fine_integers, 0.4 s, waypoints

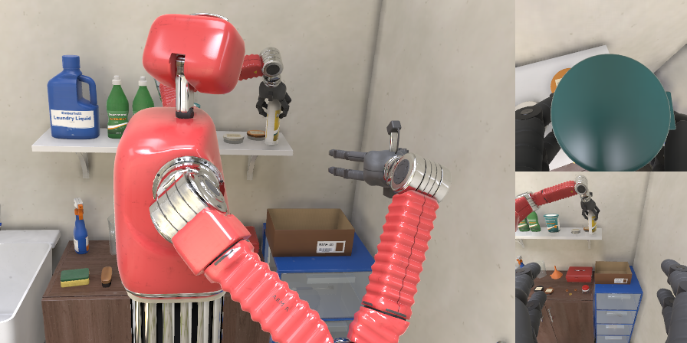R 394 -56 618, 0 98 -20, 100 1 4, 126, tips 18 -74 147, 18 74 147, -18 74 147, -18 -74 147. L 328 722 539, 19 56 -81, 95 -32 0, 35, tips 18 27 146, 18 -24 146, -18 -26 146, -18 28 146. Camera 17 -980 933, 15 93 -34, 99 -13 6
39434,-5624,61766,-13370,-13924,-11298,12610,1842,-7382,14668,1842,7363,14674,-1842,7363,14674,-1842,-7363,14674,32820,72160,53929,-21814,-15736,-7100,3533,1844,2722,14601,1842,-2411,14632,-1842,-2623,14627,-1842,2806,14646

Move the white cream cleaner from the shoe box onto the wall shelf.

39384,-5706,61779,-13364,-13925,-11309,12610,1842,-7381,14669,1842,7362,14675,-1842,7362,14675,-1842,-7362,14675,32741,72115,53208,-21815,-15733,-7117,2090,1842,737,13890,1842,946,13173,-1842,768,13160,-1842,-850,13060
